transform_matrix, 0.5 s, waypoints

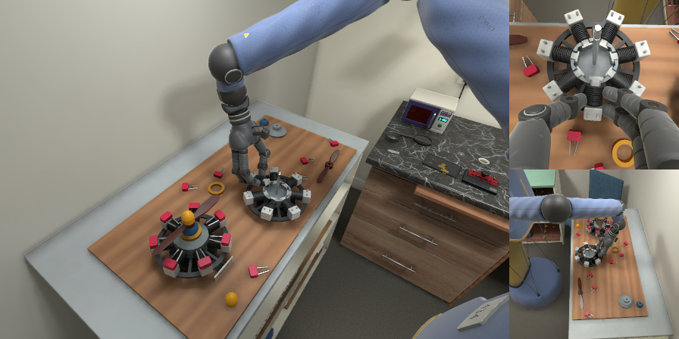R 701 -173 85, -37 -6 -93, -17 99 1, 22, tips 0 -23 177, 15 22 178, -15 22 178. Base. Camera 249 267 672, 54 -51 -66, -66 -75 4
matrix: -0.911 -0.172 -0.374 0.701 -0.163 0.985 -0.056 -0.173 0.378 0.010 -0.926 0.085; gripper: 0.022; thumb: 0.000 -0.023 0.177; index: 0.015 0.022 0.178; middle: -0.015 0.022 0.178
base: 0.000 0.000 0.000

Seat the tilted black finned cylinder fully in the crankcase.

matrix: -0.950 -0.201 -0.238 0.700 -0.197 0.980 -0.038 -0.174 0.240 0.011 -0.971 0.094; gripper: 0.006; thumb: 0.000 0.006 0.163; index: 0.015 -0.001 0.168; middle: -0.015 0.000 0.169
